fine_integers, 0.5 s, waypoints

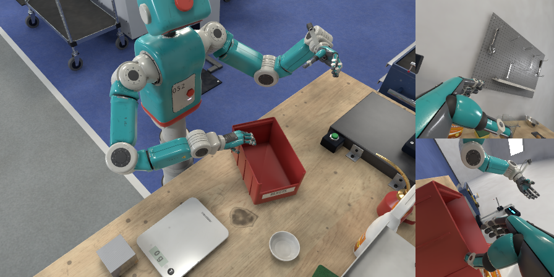R 318 34 147, 31 49 -82, 18 81 55, 41, tips 10 6 82, 14 56 83, 3 57 83, -8 57 80, -19 59 72. L 392 201 395, 16 -98 -11, -93 -12 -35, 63, tips 10 8 81, 14 -69 82, 3 -70 83, -8 -70 80, -19 -69 68. Camera 725 -478 934, -48 43 -76, 66 75 0
31771,3449,14670,3789,27520,8022,4058,1002,574,8217,1383,5581,8288,266,5662,8277,-823,5667,8035,-1855,5919,7158,39206,20054,39474,12345,-15030,15120,6340,994,757,8135,1394,-6941,8211,261,-6972,8271,-830,-7025,8021,-1856,-6864,6761

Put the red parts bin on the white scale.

31789,3350,9476,3790,27510,8007,3040,1009,870,8185,1382,5299,8272,267,5290,8258,-821,5335,8035,-1860,5427,7203,39199,20047,39480,12342,-15047,15121,6340,994,756,8135,1394,-6941,8211,261,-6972,8271,-830,-7025,8021,-1856,-6864,6761
